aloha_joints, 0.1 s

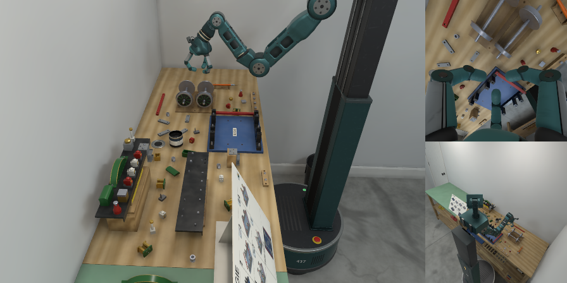R joints 10 32 108 10 -101 164, 551 -70 220, 1 -6 -100, -98 -18 0, 38, tips 0 -28 136, 23 14 136, -23 13 136. Torso joints 769. Base. Camera 434 1378 854, 3 -81 -58, -100 -5 1
[0.171, 0.559, 1.884, 0.180, -1.763, 2.869, 0.25, 0.000, -0.028, 0.136, 0.023, 0.014, 0.136, -0.023, 0.013, 0.136, 0.769, 0.000, 0.000, 0.000]

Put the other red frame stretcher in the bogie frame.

[0.194, 0.737, 1.697, 0.170, -1.745, 2.907, 0.25, 0.000, -0.028, 0.136, 0.023, 0.013, 0.136, -0.023, 0.013, 0.136, 0.769, 0.000, 0.000, 0.000]
